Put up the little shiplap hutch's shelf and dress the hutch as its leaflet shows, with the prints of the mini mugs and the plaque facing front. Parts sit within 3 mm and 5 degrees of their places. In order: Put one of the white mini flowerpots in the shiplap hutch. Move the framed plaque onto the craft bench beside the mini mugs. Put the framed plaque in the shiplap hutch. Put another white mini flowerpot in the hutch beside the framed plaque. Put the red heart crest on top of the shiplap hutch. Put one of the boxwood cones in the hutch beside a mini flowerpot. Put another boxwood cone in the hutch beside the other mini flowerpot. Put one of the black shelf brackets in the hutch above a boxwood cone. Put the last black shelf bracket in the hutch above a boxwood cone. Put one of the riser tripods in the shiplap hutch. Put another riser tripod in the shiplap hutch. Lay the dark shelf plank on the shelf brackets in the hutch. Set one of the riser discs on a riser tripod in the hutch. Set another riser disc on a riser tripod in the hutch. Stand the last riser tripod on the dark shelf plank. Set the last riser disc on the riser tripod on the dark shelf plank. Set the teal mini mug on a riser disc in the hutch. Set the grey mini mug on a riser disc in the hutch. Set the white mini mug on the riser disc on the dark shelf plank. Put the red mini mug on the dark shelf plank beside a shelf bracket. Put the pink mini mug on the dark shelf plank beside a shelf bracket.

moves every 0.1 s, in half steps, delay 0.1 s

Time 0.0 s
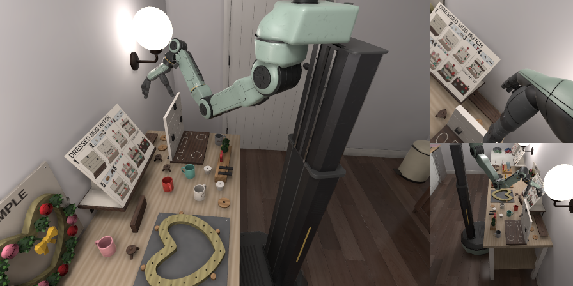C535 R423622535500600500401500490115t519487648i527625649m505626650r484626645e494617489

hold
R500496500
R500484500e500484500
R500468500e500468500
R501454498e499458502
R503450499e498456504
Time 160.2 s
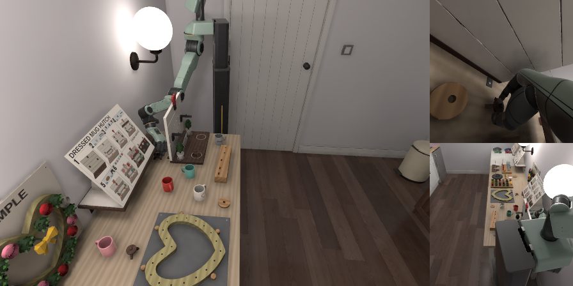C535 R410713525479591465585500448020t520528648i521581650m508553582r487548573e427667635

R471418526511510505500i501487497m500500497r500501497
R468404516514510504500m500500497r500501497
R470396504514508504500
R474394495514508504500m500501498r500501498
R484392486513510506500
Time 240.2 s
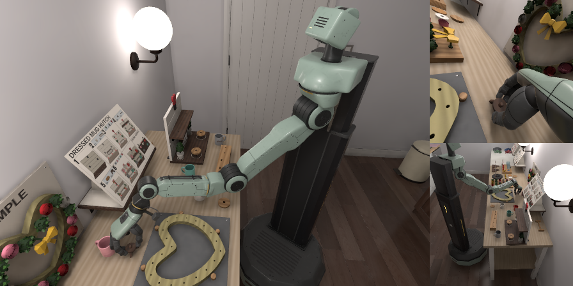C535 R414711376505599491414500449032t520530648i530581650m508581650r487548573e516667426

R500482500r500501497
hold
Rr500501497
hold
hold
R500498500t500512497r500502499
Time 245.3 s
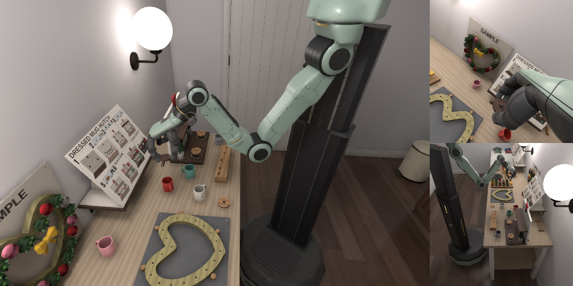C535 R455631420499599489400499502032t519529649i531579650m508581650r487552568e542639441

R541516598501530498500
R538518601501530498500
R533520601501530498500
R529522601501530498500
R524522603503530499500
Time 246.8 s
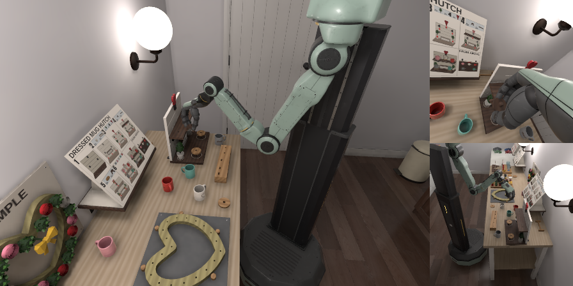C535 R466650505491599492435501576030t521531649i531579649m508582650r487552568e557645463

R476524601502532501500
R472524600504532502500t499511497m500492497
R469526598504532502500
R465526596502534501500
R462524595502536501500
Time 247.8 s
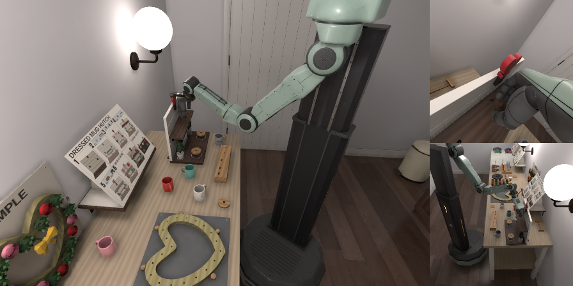C535 R448663554489599496474501596030t520530648i531579649m508582650r487552568e537629483

R490518513
R497514503
Rt498508499i499499500m500494498
R500500500502500501500t498507499
hold
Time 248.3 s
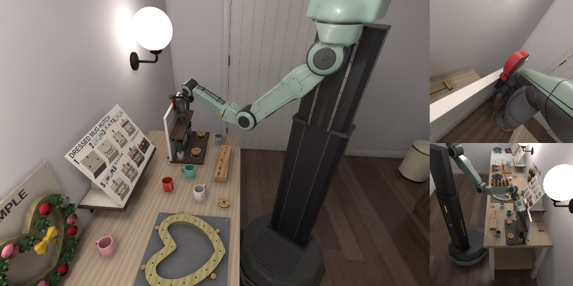C535 R447666556489599497474500596031t520530649i530579650m508582650r487552568e536628484

hold
R502504496501500498500
R502508495502498496500
R502510496
R502510496501498498500
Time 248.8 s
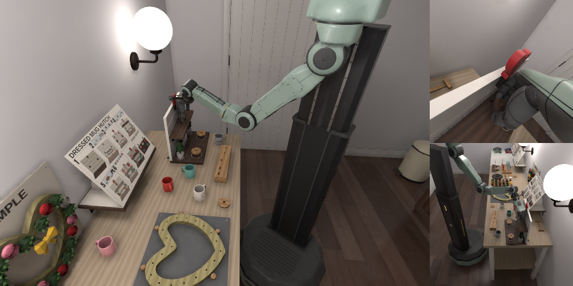C535 R447667555490599498473499596032t519529649i530580650m508581650r487552568e536629483

R501508498
R500506500
R500504500t501509498i500496499
hold
Rt501510498
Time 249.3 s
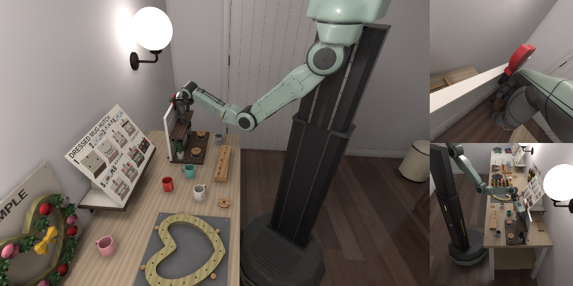C535 R447669555491600498472499596032t519529649i531580650m508581650r487552568e537629483

hold
R500500500t501509498m500495498
Rt500504499i500499499m500498499
Rt500499500i500501500m500501500
hold
Rt500499500i500501500m500501500
Rt500499500i500501500m500501500
Rt500498500i500503500m500503500
Rt500495500i500506500m500505500r500499502
Rt500496500r500497507
Rt501498500r500497508
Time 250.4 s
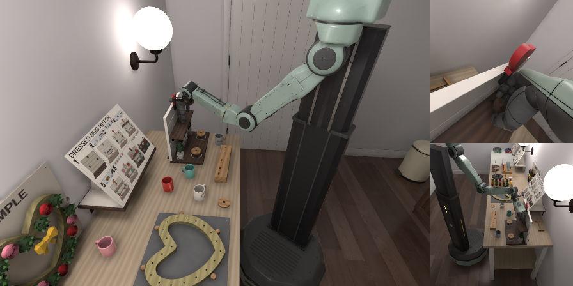C535 R447669555491600498472499596040t519526649i531585650m508585650r487552568e537629483

Rt501501500r500498508
R500492500t501498500i500503500m500504500r500499505
R500482500r500500504
R500474500t500497500m500503500r500500502
R503472499
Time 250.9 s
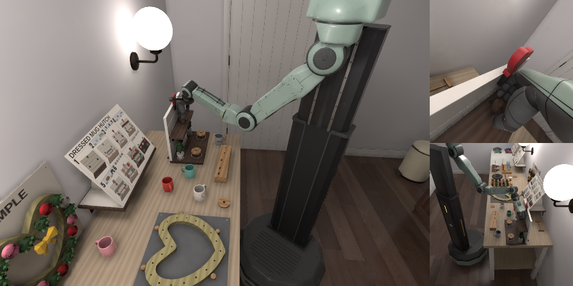C535 R447667555490600498472499596049t520522649i531590650m508591650r487549579e536629484

R501480498
R500492500
hold
hold
R510490487504502500500i500501500
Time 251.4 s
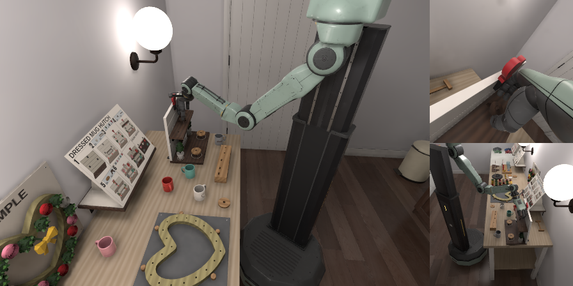C535 R447663555491600498472499596051t520521649i531591650m508591650r487549579e536628484

R522482471506502501500t500496500i500504500m500504500
R535482448506502501500t500492500i500508500m500507500
R545484430506502501500t500490500i500509500m500509500
R549498417505500498500t500493500
R551514411503500497500
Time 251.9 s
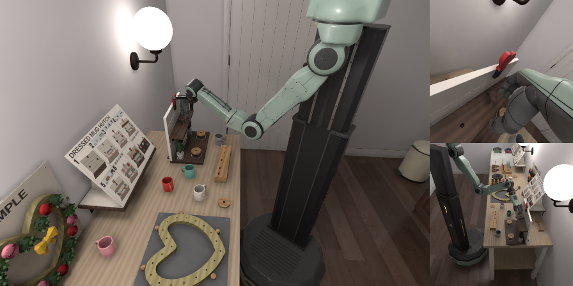C535 R455659543490599505474493596067t519513649i531599650m508599650r487549579e543636476

R549528410
R547534411502502496500
R545540411
R542544412499500497500
R541546413497500497500
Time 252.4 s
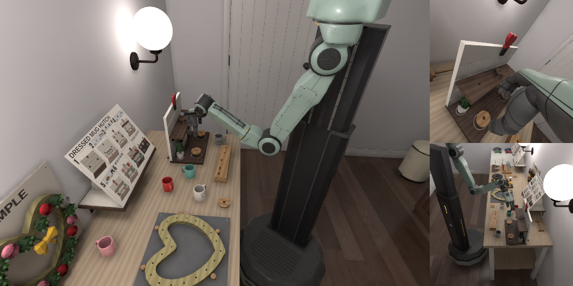C535 R470669515491599507475491596070t519511649i531601650m508601650r487549579e562648458

R541546413498500495500
R541548413
R541548413497500497500
R541548413
R541548415497500497500
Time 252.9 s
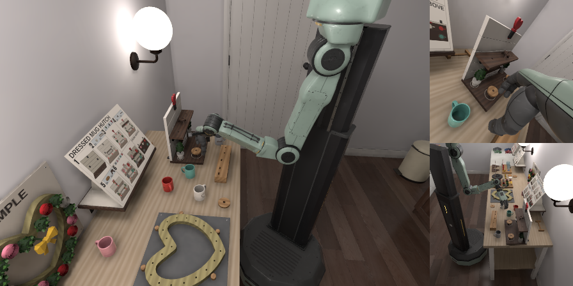C535 R480680494494600507475492596070t519511649i531601650m508601650r487549579e576651451

R541548415497500497500
R541550415495500496500
R542550416495500496500
R542550416
R542550416495500496500
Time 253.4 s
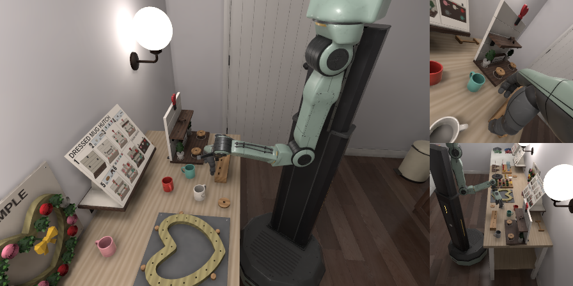C535 R493695468496600506475494597070t519511649i531601650m508601650r487549579e591652449

R542550416
R542550418495498496500
R543550421
R538546431495500498500
R530538443
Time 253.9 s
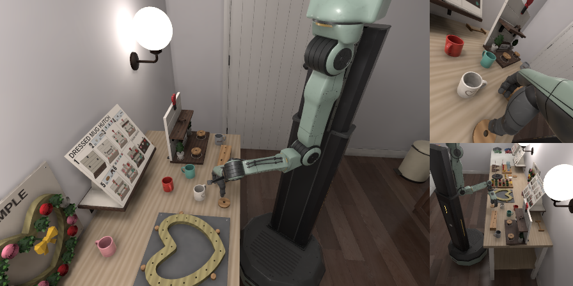C535 R504707447498600504474496596070t519511649i531601650m508601650r487549579e596652451

R521526459
R514518474
R508510486
hold
hold
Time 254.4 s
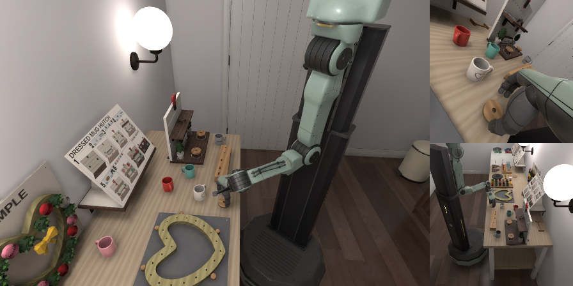C535 R508713439499600503474497597070t519511649i531601650m508601650r487549579e596652451

hold
R499512497496500498500
R498522495
R497526497
R498524499
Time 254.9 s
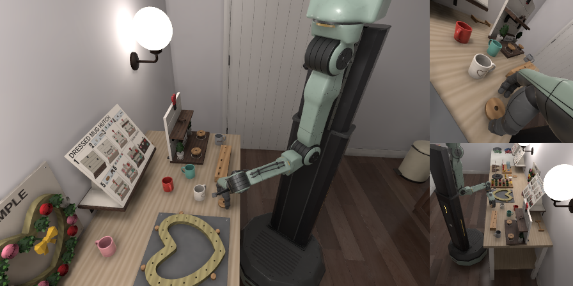C535 R508717438500600501474499597070t519511649i531601650m508601650r487549579e595652451

R500520500
R500514500
R502510501
R503510499501500498500t501504500i500498500m500498500
Rt501507500i500495500m500495500
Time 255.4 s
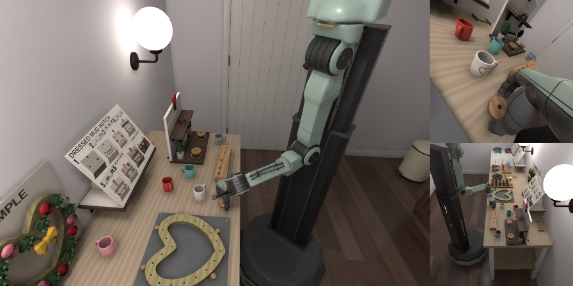C535 R508719439499600500474500597071t519511649i531601650m508601650r487549579e595652451

hold
R502510501i500495500
Ri500495500m500495500
hold
Rt501501500i499495500m500496500
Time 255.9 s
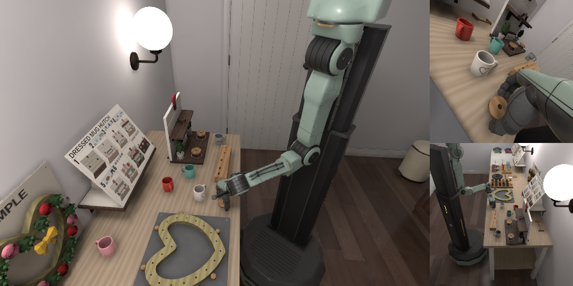C535 R508719438500600500474500597064t519512649i531596650m508596649r487549579e595652451

Ri499495500m500496500
Rm500496500
Ri500495500m500496500
Rm500496500
Ri500495500m500496500
Rm500496500
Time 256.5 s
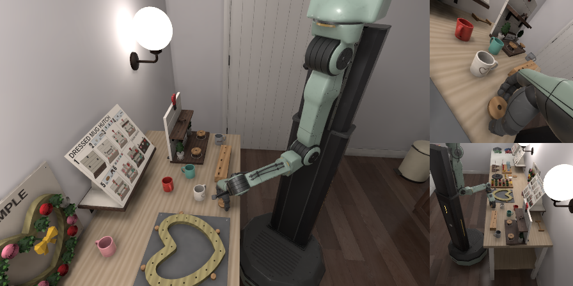C535 R508719439499600501474499597061t519512648i531594650m508589649r487549579e595652451

Ri500495500m500496500
Rm500496500
Ri499494500m500501500
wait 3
Ri500494499
hold
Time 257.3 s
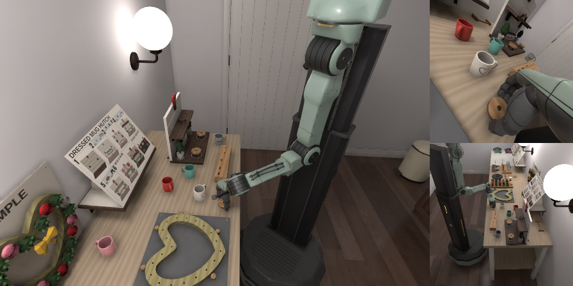C535 R508719439499600501474499597060t519511648i531593650m508587650r487549579e595652451

hold
Ri500496500
hold
Ri500496500
Ri500496500m500501500
Ri500495500
hold
Ri499495500
Ri499494500
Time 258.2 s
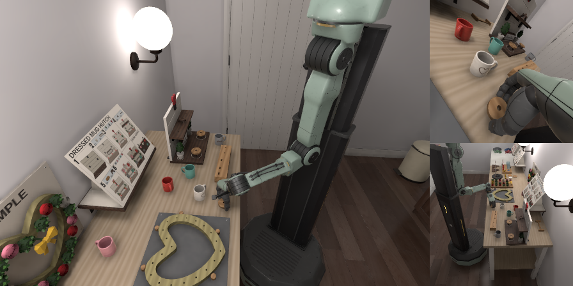C535 R508719439499600501474499597057t519511648i531586651m508588650r487549579e595652451

hold
Ri500493499
Ri500492499
hold
Rt500506500i499498499m500499500
Rt500507500r500500497
hold
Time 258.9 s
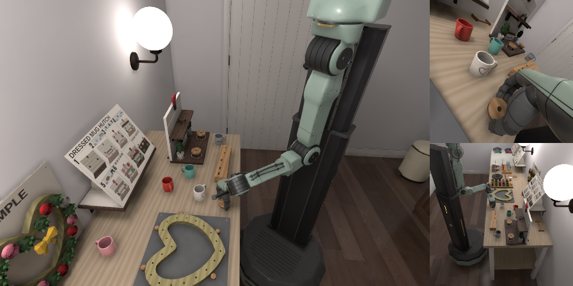C535 R508719439499600501474499597055t519512648i531584650m508588649r487549579e595652451

Rt501507500i500497500m500499500r500500496
Rr500500497
hold
hold
R503502499
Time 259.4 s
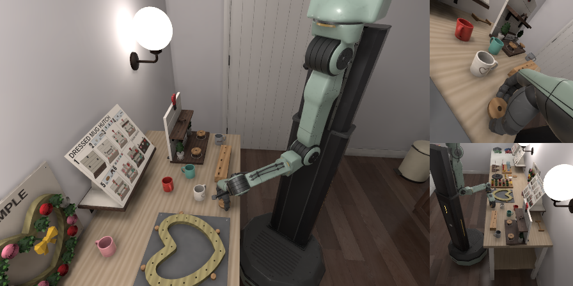C535 R508719438499600501474499597054t519513648i531584650m508587650r487549574e595652451

R502494501i499496500m500499500r500501499
R498478510
R493464521500504500500i499495499m500498499
R483452543500508500500
R476444564500508500500i500496499
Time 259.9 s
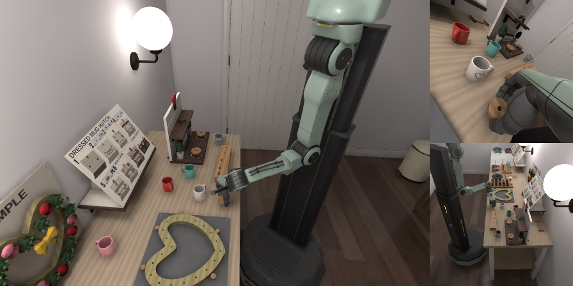C535 R506711444500600501477500597052t519514649i531584650m508587649r487550573e595652451

R471444575
R469444583502504501500
R467444586501506503500
R467446586501506503500
R466448585504504502500
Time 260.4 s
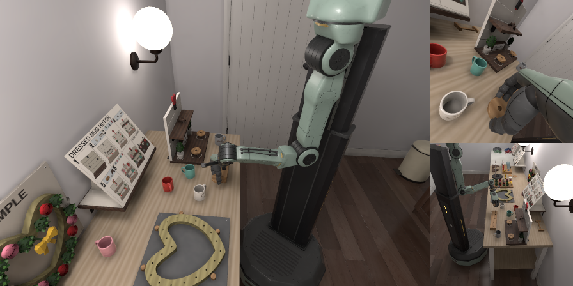C535 R498696466499600499482501598052t519514649i531584650m508587649r487550573e592652449

R464450585504504502500
R465450587502504501500
R465452587503504499500
R464452589504504502500
R462452588504504502500
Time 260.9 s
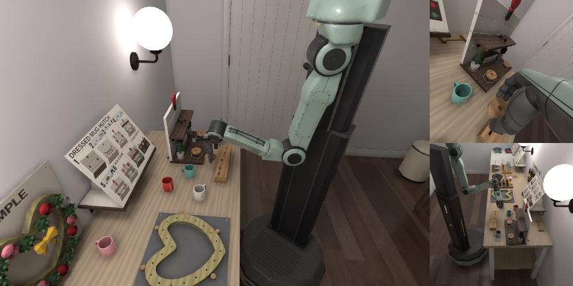C535 R489683488499600500485500599052t519514649i531584650m508587649r487550573e581652450

R462454588502504501500
R462454588502504501500
R460454587502504501500
R459456587502504501500
R458458588502504501500
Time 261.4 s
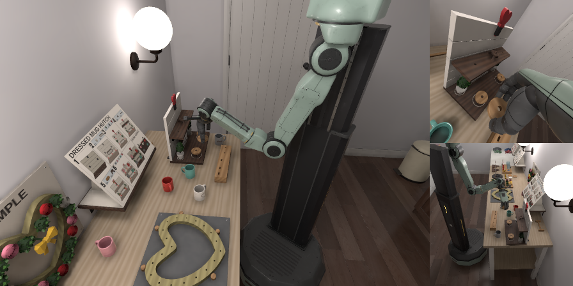C535 R478670513499600500489500599052t519514649i531584650m508587649r487550573e564648457

R458460588502504501500
R456462588502506501500
R452464586
R448468586503504503500
R443472586503506503500
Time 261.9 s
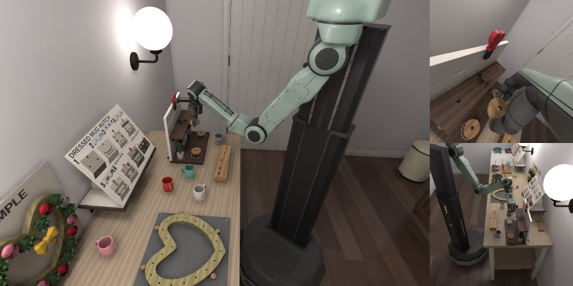C535 R466660538499600500493500600052t519514649i531584650m508587649r487550573e545638471

R439482578502506501500
R436494568502506501500
R444508547503506503500
R454516525503504503500
R467518509501502503500
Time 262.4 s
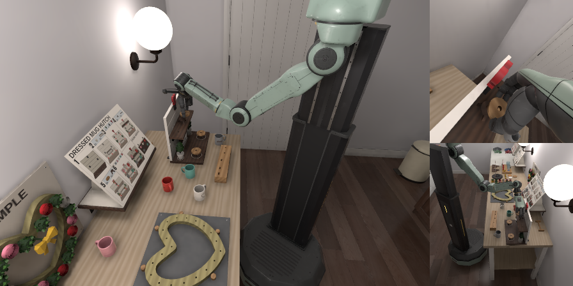C535 R449659557498600501499499600053t519514649i531584650m508587649r487550573e528622485

R478514501501502503500
hold
R496504498
hold
hold
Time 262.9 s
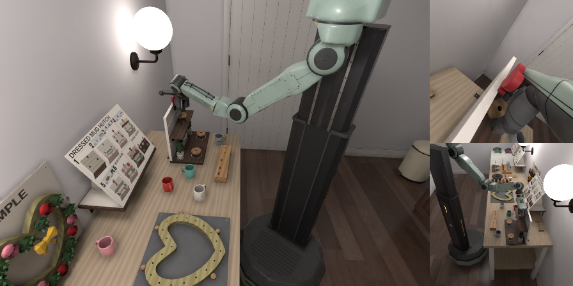C535 R446661557498600501500499600053t519514649i531584650m508587649r487550573e526620485

R502506496498500504500
R504510495498500505500
R503512497498500504500
R500512500
R500514500
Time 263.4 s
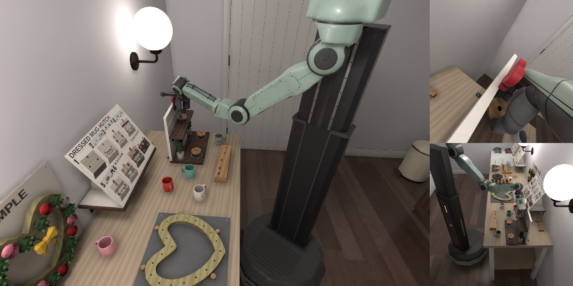C535 R446663556495600500500500600053t519514649i531584650m508587649r487550573e527621485

R500514500
R500508500
hold
hold
Rt500504500i499497499m500499500
Rt500501500i500499500m500499500
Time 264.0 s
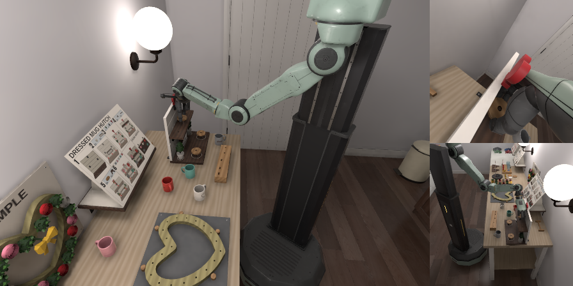C535 R446665557495600500500500600054t519513649i531585650m508588649r487550573e528622485

Rt500499500i500501500m500501500
hold
Rt500499500i500501500m500502500
Rt500499500i500501500
Rt500497500i500503500m500503500
R500500500t500494500i500508500m500509500r500499502
Rt500493500i500513500m500512501r500499504
Rt500496500i500513499r500499505
Rt501500500m500505500
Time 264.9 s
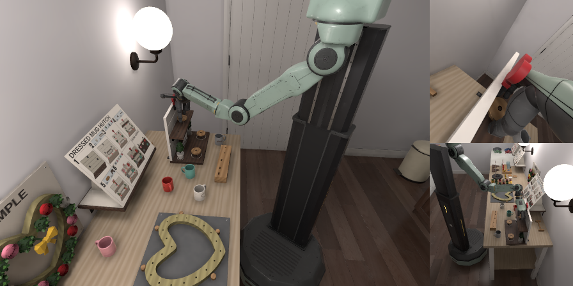C535 R446666557495600500500500600072t519506649i531596650m508598650r487549576e528622485

Rt501502500r500500502
R500498500t501501500i499503500m500503500r500500501
R500490500t500499500i499504500m500504500r500500501
R500482500t500499500
R500476500
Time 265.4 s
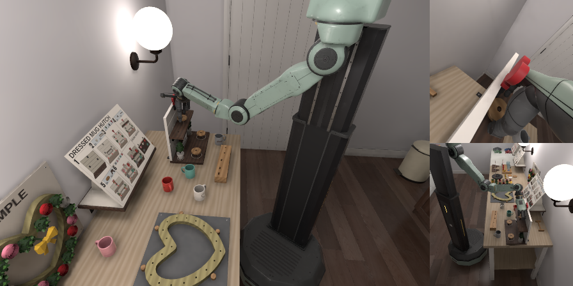C535 R446664557495600500500500600079t520507649i530604650m508605650r487548579e527621485

R500474500t500501500
R500482500
hold
hold
R503496499500494500500t500502500i500497500m500498500
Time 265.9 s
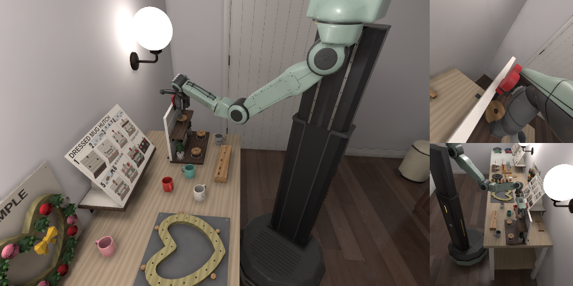C535 R446660557495600500500500600079t520507649i530605649m508605650r487548579e527621485

R510492498500486500500t500506500i500493500m500495500
R526490496503478499500t500509500i500490500m500491500
R543490493503472499500t500511500i500489500m500490500
R561494486504470500500t500511500i500489500m500489500
R576500482504468500500t500510500i500489500m500489500
